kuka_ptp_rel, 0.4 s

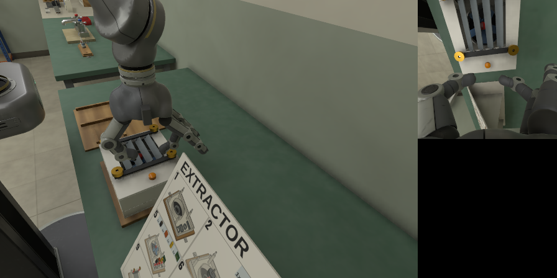R joints 16 17 -36 127 2 47 -60, 325 -312 158, -1 -1 -100, 97 -25 -1, 45, tips 0 -35 160, 30 119 162, 0 33 162, -30 119 162. Torso joints 823. Base. Camera 195 -686 511, 49 61 -63, 80 -59 5

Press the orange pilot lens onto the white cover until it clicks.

PTP_REL {A1 -4.64, A2 -11.12, A3 -3.11, A4 0.46, A5 -12.99, A6 9.62, A7 5.80}
GRIP(50.4)
SET_index({index_x 0.0, index_y 1.6, index_z -1.7})
SET_ring({ring_x 0.0, ring_y 1.3, ring_z -0.9})
